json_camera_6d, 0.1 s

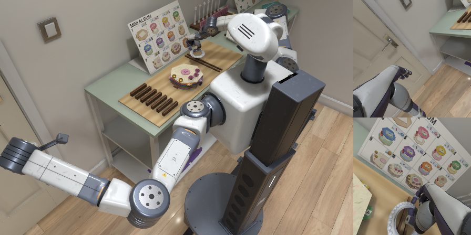R 96 -396 1555, -2 68 73, -75 -49 44, 5, tips 18 32 107, 18 59 108, 7 44 63, -10 41 57, -21 41 52. L -420 157 813, -1 69 72, 58 59 -55, 96, tips 15 12 123, 21 -106 124, 4 -106 125, -13 -107 122, -28 -104 102. Base. Camera 925, 1 -69 -72
{"right": {"position": [0.096, -0.396, 1.555], "rotation": [-0.658, 0.542, -0.524, -0.753, -0.488, 0.441], "gripper": 0.005, "thumb": [0.018, 0.032, 0.107], "index": [0.018, 0.059, 0.108], "middle": [0.007, 0.044, 0.063], "ring": [-0.010, 0.041, 0.057], "little": [-0.021, 0.041, 0.052]}, "left": {"position": [-0.420, 0.157, 0.813], "rotation": [0.812, -0.414, 0.412, 0.584, 0.592, -0.555], "gripper": 0.096, "thumb": [0.015, 0.012, 0.123], "index": [0.021, -0.106, 0.124], "middle": [0.004, -0.106, 0.125], "ring": [-0.013, -0.107, 0.122], "little": [-0.028, -0.104, 0.102]}, "base": [0.000, 0.000, 0.000]}

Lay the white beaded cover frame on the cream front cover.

{"right": {"position": [0.070, -0.362, 1.510], "rotation": [-0.670, 0.531, -0.519, -0.742, -0.491, 0.455], "gripper": 0.000, "thumb": [0.018, 0.038, 0.104], "index": [0.019, 0.052, 0.105], "middle": [0.007, 0.045, 0.062], "ring": [-0.010, 0.042, 0.056], "little": [-0.021, 0.041, 0.051]}, "left": {"position": [-0.420, 0.157, 0.813], "rotation": [0.812, -0.414, 0.411, 0.584, 0.593, -0.555], "gripper": 0.096, "thumb": [0.015, 0.012, 0.123], "index": [0.021, -0.106, 0.124], "middle": [0.004, -0.106, 0.125], "ring": [-0.013, -0.107, 0.122], "little": [-0.028, -0.104, 0.102]}, "base": [0.000, 0.000, 0.000]}
